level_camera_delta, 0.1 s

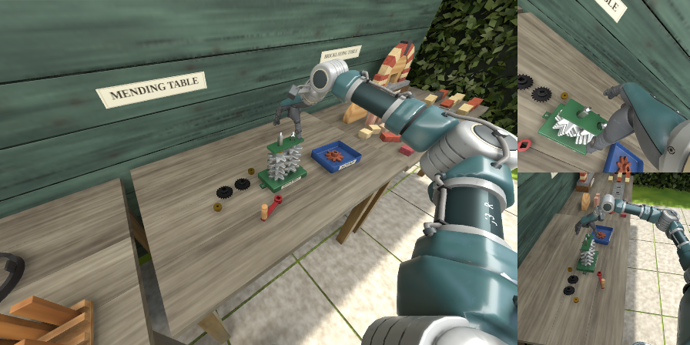R 100 333 591, -2 100 1, -58 -2 82, 96, tips 15 -12 123, 23 105 124, 6 106 126, -10 40 69, -22 38 61. Base. Head -23 42. Camera 571, 0 68 74, 100 0 0

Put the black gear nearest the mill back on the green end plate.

R488508497500500500485t500515501i500488501m500489500r500501496l500500499 B500500500
